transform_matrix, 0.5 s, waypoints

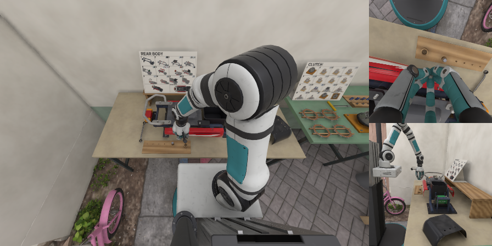R 382 207 185, 0 0 -100, 66 75 0, 8, tips 0 -11 146, 11 -4 147, 7 10 146, -7 10 146, -11 -3 147. Base. Head 0 57. Camera 11 188 906, 54 0 -84, 0 -100 0
matrix: -0.752 0.660 0.001 0.382 0.660 0.752 0.005 0.207 0.002 0.004 -1.000 0.185; gripper: 0.008; thumb: 0.000 -0.011 0.146; index: 0.011 -0.004 0.147; middle: 0.007 0.010 0.146; ring: -0.007 0.010 0.146; little: -0.011 -0.003 0.147
base: 0.000 0.000 0.000
head: 0.001 0.996

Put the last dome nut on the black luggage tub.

matrix: -0.996 0.091 0.002 0.423 0.091 0.996 0.001 0.155 -0.002 0.001 -1.000 0.256; gripper: 0.000; thumb: 0.000 -0.002 0.140; index: -0.005 0.002 0.137; middle: -0.001 -0.003 0.137; ring: 0.003 -0.002 0.137; little: 0.004 0.002 0.138
